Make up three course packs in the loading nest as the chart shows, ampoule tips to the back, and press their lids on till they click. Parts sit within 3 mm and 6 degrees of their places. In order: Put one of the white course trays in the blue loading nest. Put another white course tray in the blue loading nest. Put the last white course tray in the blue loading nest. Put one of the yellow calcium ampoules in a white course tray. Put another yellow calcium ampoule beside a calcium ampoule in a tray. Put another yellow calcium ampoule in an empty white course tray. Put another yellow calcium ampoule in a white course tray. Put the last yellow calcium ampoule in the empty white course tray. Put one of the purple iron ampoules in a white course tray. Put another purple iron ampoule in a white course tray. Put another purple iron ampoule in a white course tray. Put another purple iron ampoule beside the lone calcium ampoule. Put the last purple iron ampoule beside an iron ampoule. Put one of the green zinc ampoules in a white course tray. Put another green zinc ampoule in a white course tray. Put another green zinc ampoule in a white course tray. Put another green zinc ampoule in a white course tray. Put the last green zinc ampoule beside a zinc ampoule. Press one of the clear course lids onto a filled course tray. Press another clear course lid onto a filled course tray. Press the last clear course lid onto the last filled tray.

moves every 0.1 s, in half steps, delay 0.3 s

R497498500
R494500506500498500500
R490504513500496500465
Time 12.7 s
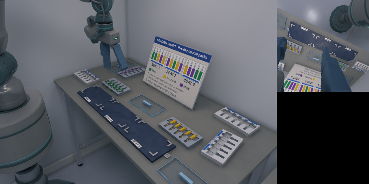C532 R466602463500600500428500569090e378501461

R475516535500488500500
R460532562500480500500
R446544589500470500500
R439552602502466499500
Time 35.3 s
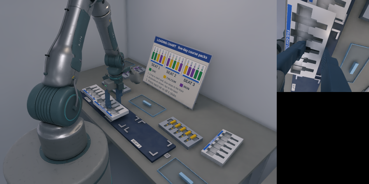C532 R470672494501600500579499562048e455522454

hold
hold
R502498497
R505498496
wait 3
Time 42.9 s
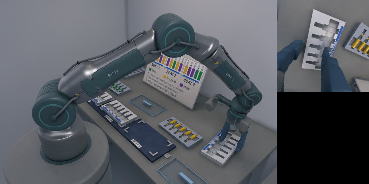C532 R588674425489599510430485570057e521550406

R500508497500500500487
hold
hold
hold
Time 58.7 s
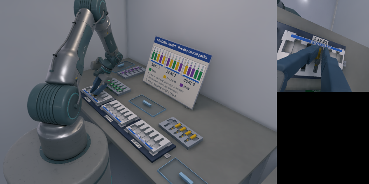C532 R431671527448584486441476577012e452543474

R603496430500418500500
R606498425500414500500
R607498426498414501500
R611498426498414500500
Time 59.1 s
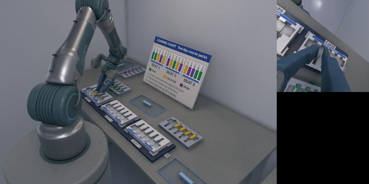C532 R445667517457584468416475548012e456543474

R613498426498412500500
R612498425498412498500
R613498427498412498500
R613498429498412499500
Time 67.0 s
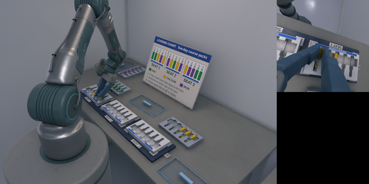C532 R440670514455586476441491580010e454540471

R502516497
R501512498
R498508499501500498510
R498502499501500498503
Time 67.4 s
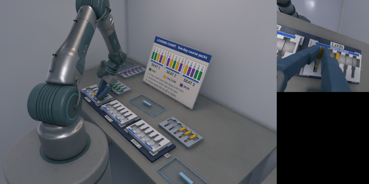C532 R441674514455586477441490580010e455542473

hold
hold
hold
hold
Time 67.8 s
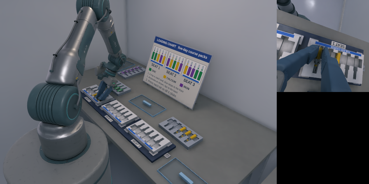C532 R441675514455586477441490580013e455543473

R500490497
R500482497
R505466494500496500500
R515458487502488501500
R539464472502468501500
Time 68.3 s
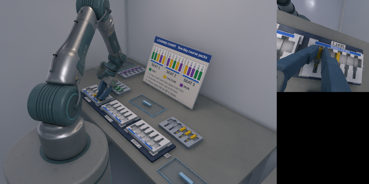C532 R441675514455587477441490580013e455542473

R563476456503446503500
R583490444502428504500
R595496436501418504500
R602498433499414503500
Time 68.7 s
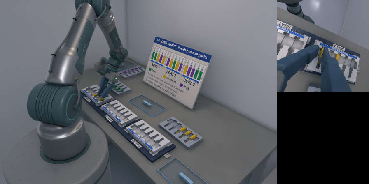C532 R446668511459587472429489570013e455538470

R603498432501414502500
R606498432501414502500
R607498431498412504500
R606496433498412504500
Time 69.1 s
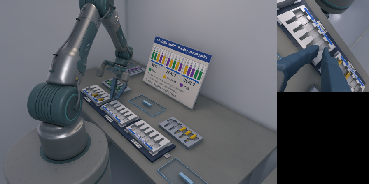C532 R465667499477586455403485521013e459539469

R608498433497412504500
R608498435496414501500
R609498436496414500500
R610496437494412501500
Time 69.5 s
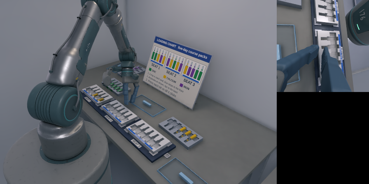C532 R489667484507586449413481456013e463534464

R611496436494412500500
R611496438494412499500
R609496441495414498500
R604496444493418498500
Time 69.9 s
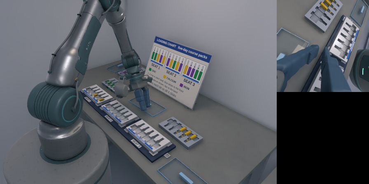C532 R511667471534585459454477414013e467528456

R599498448493422497500
R591498452494426496500
R582500456495432495500
R574506459497438497500
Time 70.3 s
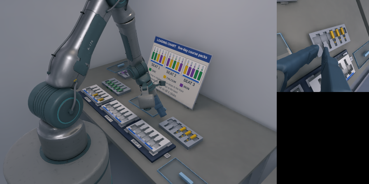C532 R532667460551584481508474404013e476524445

R562520466497448497500
R548530473497460496500
R526528486499476497500
R509518494
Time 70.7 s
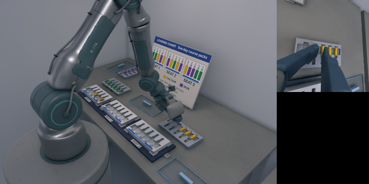C532 R548669452555584502548471417013e488524433

R498508499
hold
hold
hold
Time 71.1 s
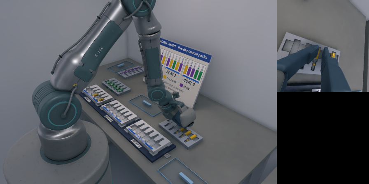C532 R551673450555583508556471423013e494527431

hold
R497498500
R496498502
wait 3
R497506498500498500500
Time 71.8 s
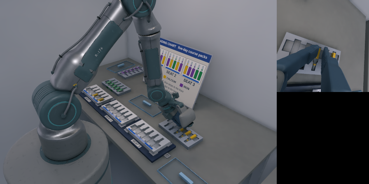C532 R551674450555583508556470422013e494528431

R497514498
R498518499
R498516499
R498512499
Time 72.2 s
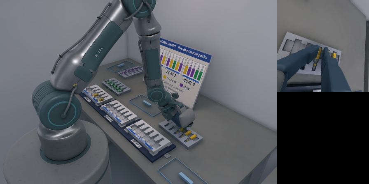C532 R551675450555583508556470423013e494528432

R498506499498498499495
R497502500
R497500500500500500500
R497500500502500501496
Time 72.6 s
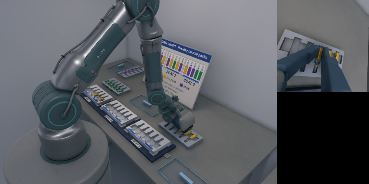C532 R551678450555583508557470423013e497532433

hold
R497500500500500500496
R497498500500500500504
R496492499500500500500
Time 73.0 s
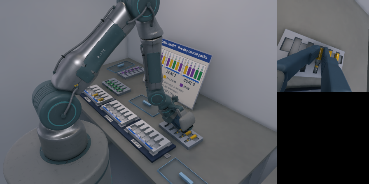C532 R551678450555583509557470423010e497532433

R496480499500502500500
R489460501500510500500
R478444505500520500500
R460450512500536500500
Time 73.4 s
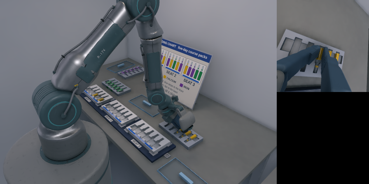C532 R551677450555583508556470423010e496530433

R447466516502550501500
R434482521502560501500
R427492523502568501500
R420498523501572503500
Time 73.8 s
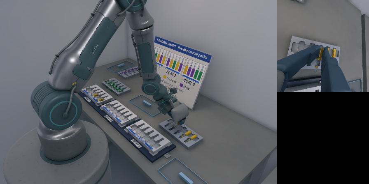C532 R546668452556583499542471414010e488524434

R412500526502580502500
R407502528502584502500
R404502532502588502500
R403502533503588503500
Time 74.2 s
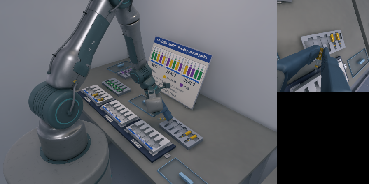C532 R532667457550583474497472404010e478524444

R404500535503588503500
R404500534504588502500
R406500536503590500500
R407500536501590501500
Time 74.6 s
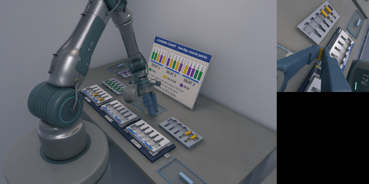C532 R513667464527583451442473423010e472529454

R411500537502590501500
R411500536502588501500
R412500538502590501500
R413498540502590500500
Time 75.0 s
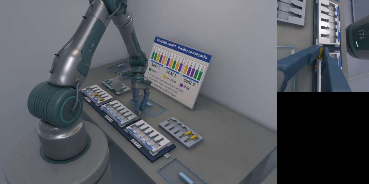C532 R492667473491583446406475478010e471534460

R415498539502590500500
R418498538502588500500
R424500536500582500500
R433502532500572500500
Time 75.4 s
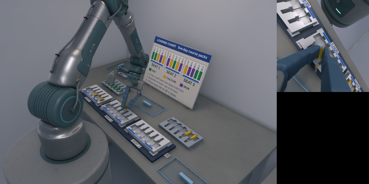C532 R477667480465584458407476530010e472534460

R454504522501552502500
R476502509501530501500
R493500502
R498500499500504500500
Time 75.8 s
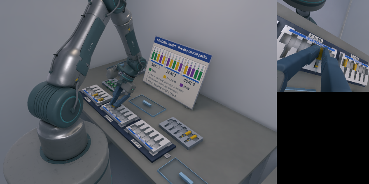C532 R462668487450584481435478573010e471531457

hold
R498498496
R500498497
R500510497
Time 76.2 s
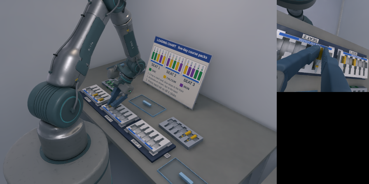C532 R460668488448584486442477578010e471530457

R501522498
R501528498
R501524498
R500518497
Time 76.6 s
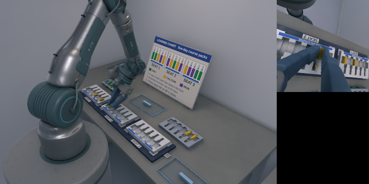C532 R460671488448584486442477578010e471532458

R500510497501500498510
R498504499501500498504
hold
R498498499
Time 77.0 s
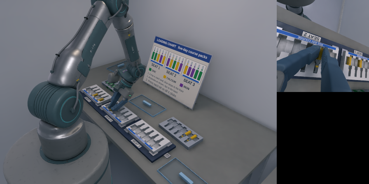C532 R461675488448584486442477578010e473535460

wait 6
R501498496
hold
hold
hold
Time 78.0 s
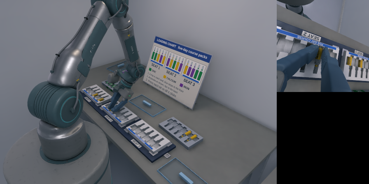C532 R460675488448584486442477578014e472535460

R500490497
R501480498
R505466494500496500500
R513458490502488501500
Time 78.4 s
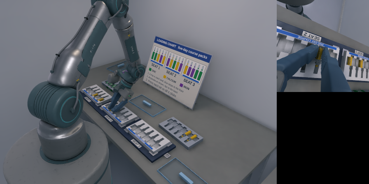C532 R461675488448584486442477578014e472535460

R531464479502466501500
R553478469500446500500
R571492460499428501500
R580496453498420501500
